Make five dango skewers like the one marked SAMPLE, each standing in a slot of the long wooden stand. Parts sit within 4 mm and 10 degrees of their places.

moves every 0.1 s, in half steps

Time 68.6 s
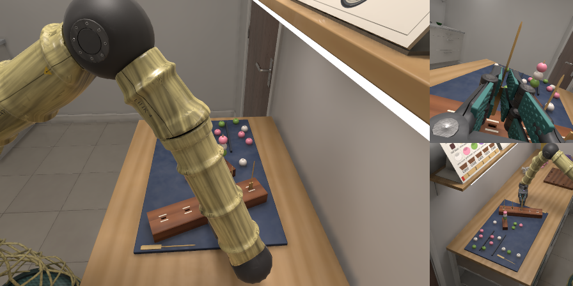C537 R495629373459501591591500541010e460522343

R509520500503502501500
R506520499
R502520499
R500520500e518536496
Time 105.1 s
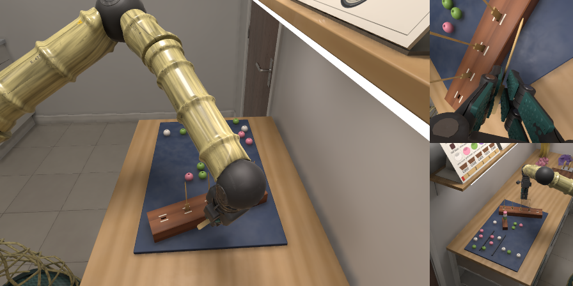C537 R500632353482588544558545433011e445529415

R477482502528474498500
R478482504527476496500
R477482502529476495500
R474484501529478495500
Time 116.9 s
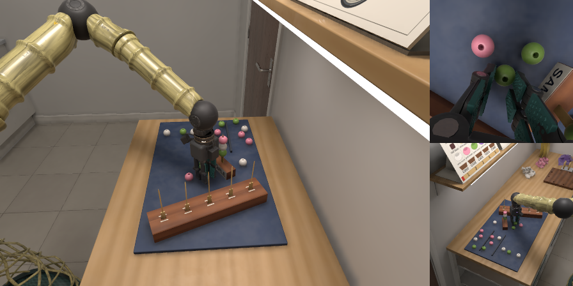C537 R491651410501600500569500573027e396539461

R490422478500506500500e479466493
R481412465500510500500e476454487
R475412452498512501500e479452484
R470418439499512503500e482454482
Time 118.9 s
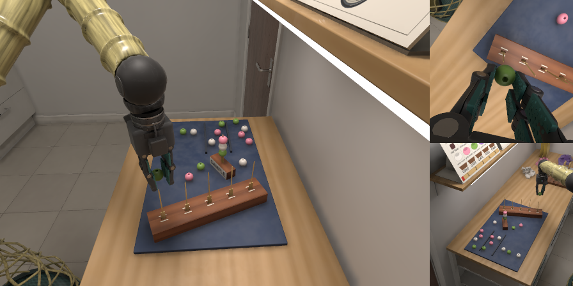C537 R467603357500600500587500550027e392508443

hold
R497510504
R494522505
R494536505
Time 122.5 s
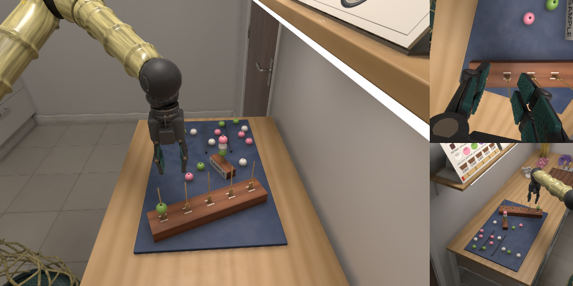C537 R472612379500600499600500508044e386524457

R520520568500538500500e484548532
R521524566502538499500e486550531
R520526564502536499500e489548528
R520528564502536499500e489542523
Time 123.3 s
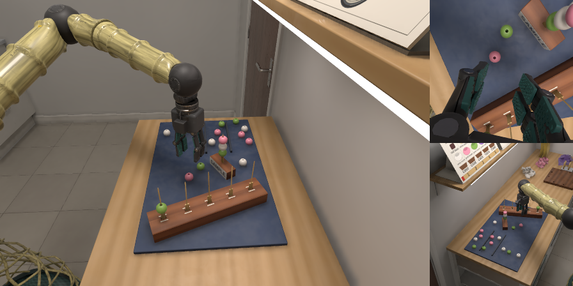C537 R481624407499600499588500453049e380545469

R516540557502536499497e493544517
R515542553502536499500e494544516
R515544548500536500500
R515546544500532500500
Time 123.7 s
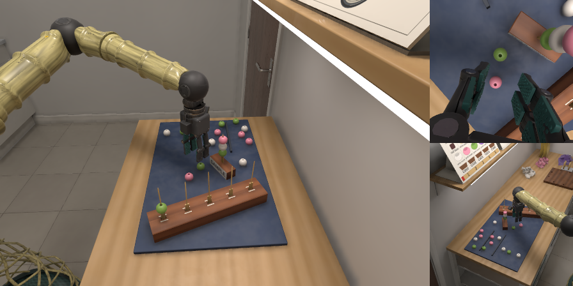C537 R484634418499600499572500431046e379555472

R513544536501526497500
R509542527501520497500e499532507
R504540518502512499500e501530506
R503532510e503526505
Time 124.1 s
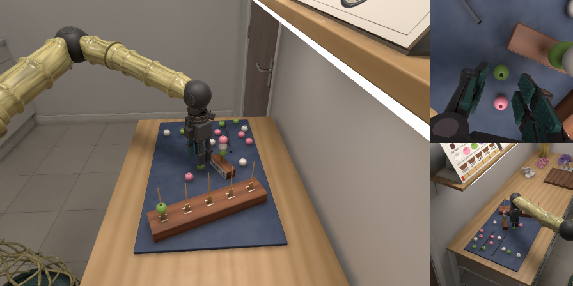C537 R486643424499600500563500422046e379562474

R500522504e502516504
R499512503500500500500e501506502
hold
hold
hold
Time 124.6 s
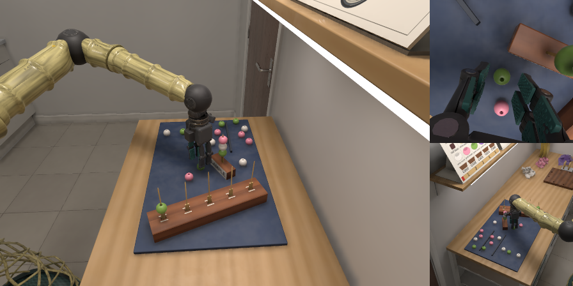C537 R486645424499600500563500422046e380564474

R499508498
R499518498502500499500
R500530500
R500534500
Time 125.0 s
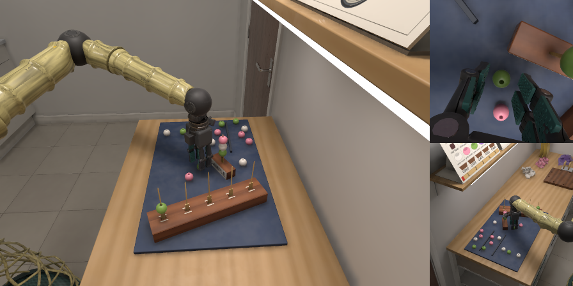C537 R486649424500600500563500422046e381565474

R498528501e500524504
R498516501e497518504
R500506500e498504501
hold
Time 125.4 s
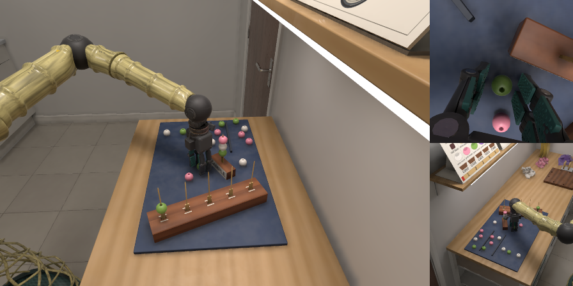C537 R486654424500600500563500422046e381568475

hold
R498498501499500498475
hold
hold
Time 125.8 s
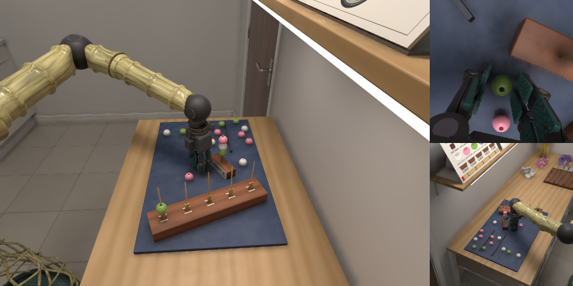C537 R486654424500600500563500422032e380568475

hold
hold
R500500500
R500500500500500500495
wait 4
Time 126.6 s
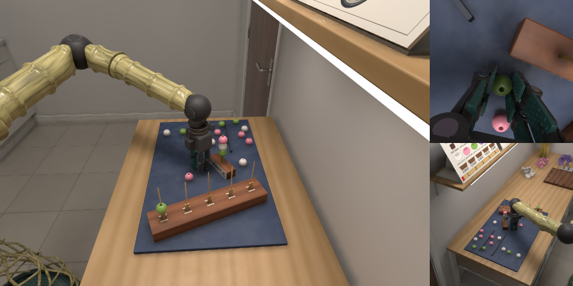C537 R486654424500600500563500422025e380568475

R499486498
R498468492
R496446473500490500500e504468494
R493434453500480500500e508458489
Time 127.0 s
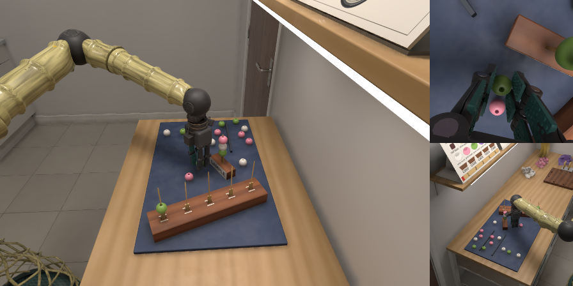C537 R486645420501600500567499426025e380564474

R491430440501470502500e515452486
R490430434499464503500e518448482
R493430430498462501500e519446480
R492432428498460501500e520446477
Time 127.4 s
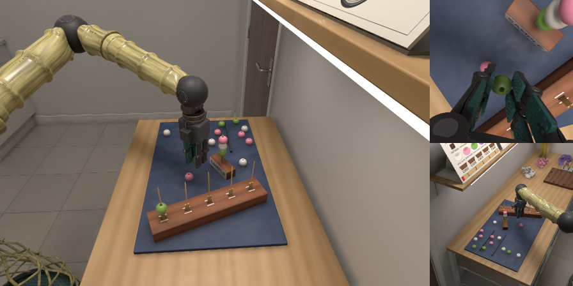C537 R484630406500600500584500446025e384553470

R489434427500460500500e521444474
R489436427500462500500e522442472
R490438425498462501500e525440468
R490438425498460501500e524440466
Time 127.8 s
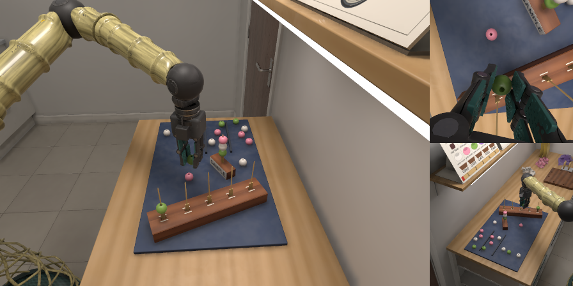C537 R483618392501600501595500469025e389540464

R491442427498462501500e523444464
R491448431498466501500e520446464
R493456439498472501500e517454467
R493464445498476501500e516460470
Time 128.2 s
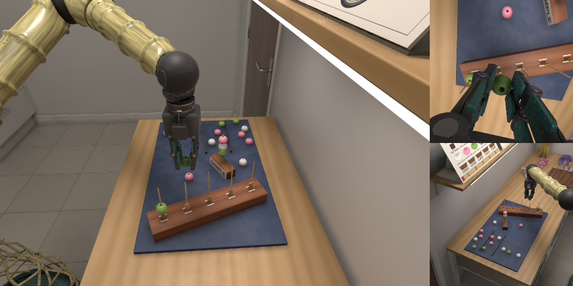C537 R481606375500600501600500497025e393527456

R495472453498484501500e515470475
R494482461500492500500e515480481
R496494473500496500500
R497502484
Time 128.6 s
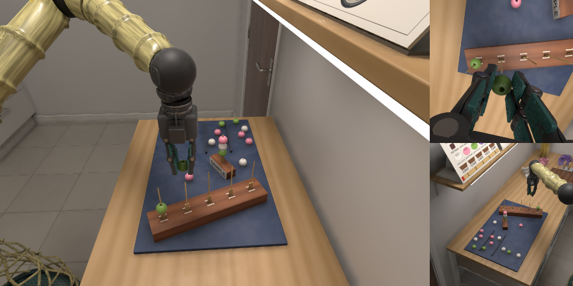C537 R480603368500600501600500503025e397522451

hold
hold
hold
R501510502
R502524504
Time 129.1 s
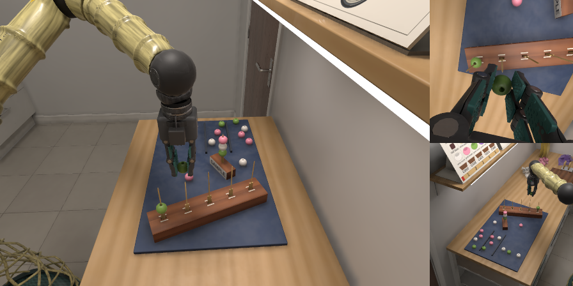C537 R480604367500600500600500503025e397523451

R502536504499500498500
R499542503e509522509
R498536501
R500528500
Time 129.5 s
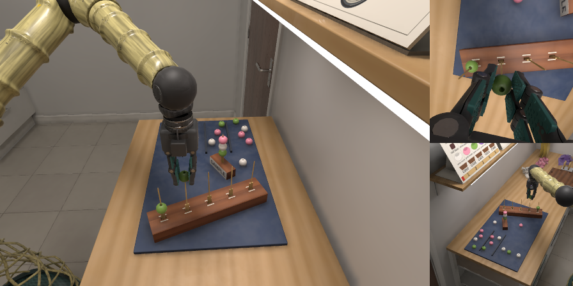C537 R480612368500600500600500503025e399526453

R498526501
R496532502
R496548506e510526511
R495562507e513536514
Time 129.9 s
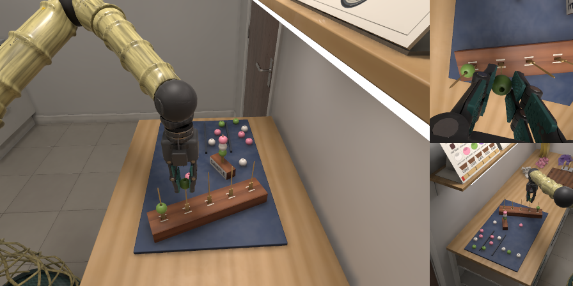C537 R480621369500600500600500503025e401530453

R498570505
R499566503500500500500
R497550499
R497530499e510514502
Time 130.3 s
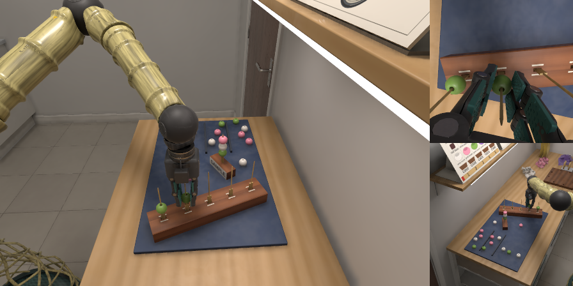C537 R480635369500600500600500503025e405535454

R498512501e504512505
Re501506502
hold
hold
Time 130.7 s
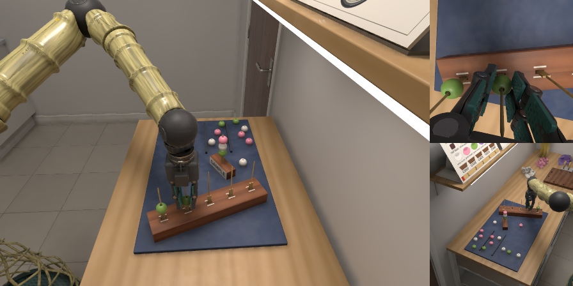C537 R480636369500600500600500503025e406537455

R498500501500500500518
hold
hold
R499498498
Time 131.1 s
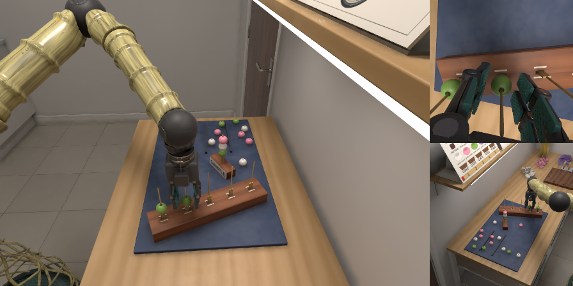C537 R479637369500600500600500503043e406537455

R499496498
R500486500
R498470501
R498442501e479476499
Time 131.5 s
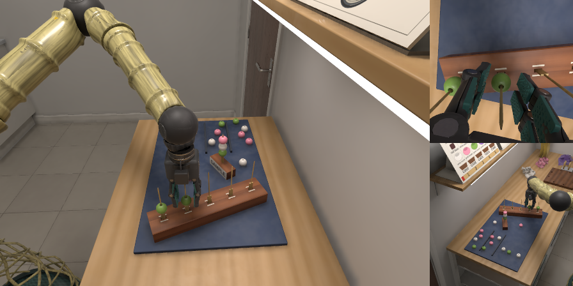C537 R480633369500600500600500503043e405535454

R498422501e476470496
R498420501e474470497
R500432504500498500500e475474499
R497458526500494500500
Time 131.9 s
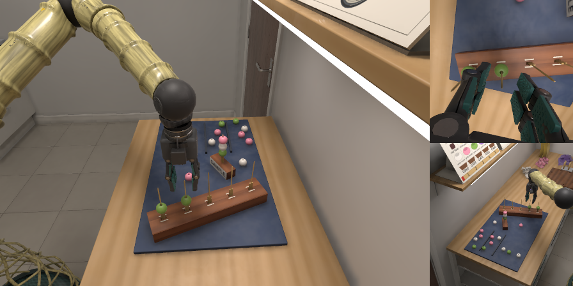C537 R479617370501600500600499504043e399528454

R494480547498488501500
R489496574498480501500e447504524
R486504591500472500500e436508529
R486510600500466500500e433508528
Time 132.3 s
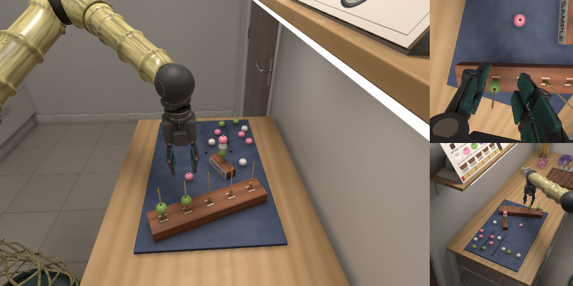C537 R477616384500600499598500518043e387529459

R487514602501462502500e433508528
R487518602501462502500e440510523
R487520602502464499500e441510520
R485522603502464499500e443508516
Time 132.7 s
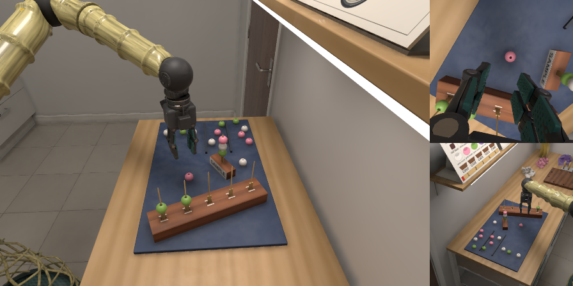C537 R475619404500600499591500542043e373531464

R485522601502464499500e448512516
R486524600501464502500e452516516
R487524602501464502503e457512512
R487526602502464499500e461514510
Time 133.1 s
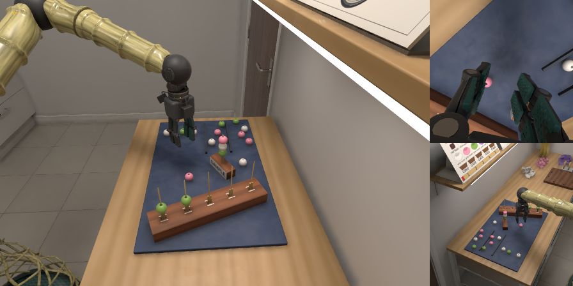C537 R472624426500600499576501565044e363534468

R486526600502464499500e463518511
R485528598502464499500e469518510
R487530597502464499500e474518510
R489530596501464502500e478520510
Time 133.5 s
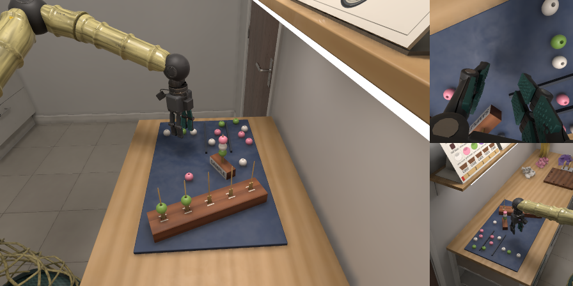C537 R469631451500600499553500585046e355539470

R487530593501464502500e482520509
R489530583502468499500e488508503
R489528574502474499500e503480492
R491526564502480499500e517456481
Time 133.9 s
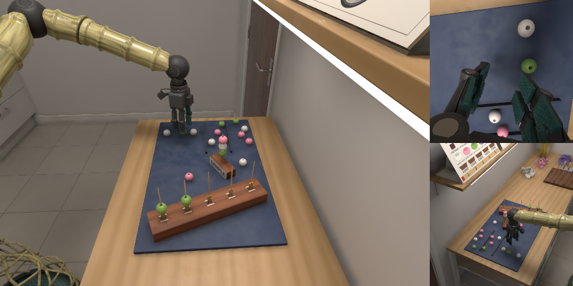C537 R466638469500600499531501595046e353540471

R493526554502486499500e524452477
R495524545502492499500e524464482
R495522536e517488494
R497518521e507504501
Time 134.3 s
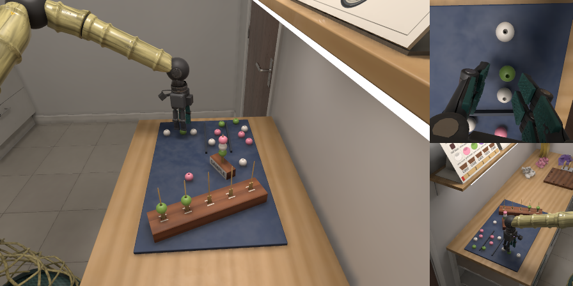C537 R465644479500600499524501597046e358533468

R498512510e504506503
R499506503e501504502
hold
R499500498500498500500
